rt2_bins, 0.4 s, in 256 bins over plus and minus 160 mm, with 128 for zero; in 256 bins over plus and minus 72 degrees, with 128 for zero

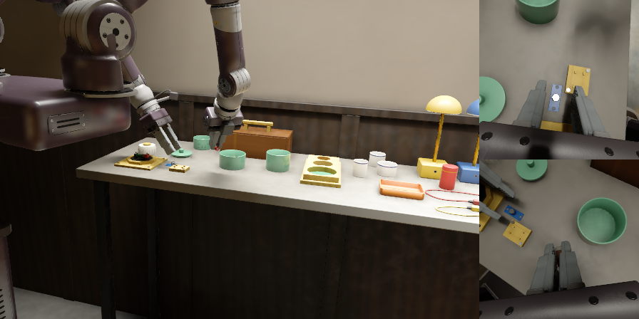R 487 -186 92, 34 42 -84, 79 -62 1, 9. L 481 -41 56, 12 -56 -82, -98 -21 0, 36. Base. Camera -498 -764 379, 86 43 -28, 46 -89 4

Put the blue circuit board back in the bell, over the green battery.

0 128 128 128 128 128 128 254 128 126 120 128 128 127 184 128 128 128
